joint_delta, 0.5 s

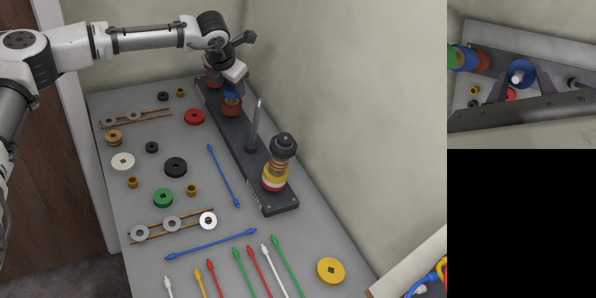R joints -47 93 91 81 -81 -67 149, 926 54 923, 43 -4 -90, -10 -99 0, 49. Torso joints 630. Base. Camera 250 -369 1555, 57 36 -74, 61 -79 8

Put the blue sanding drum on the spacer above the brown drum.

R500497501500503502500517 B500500500
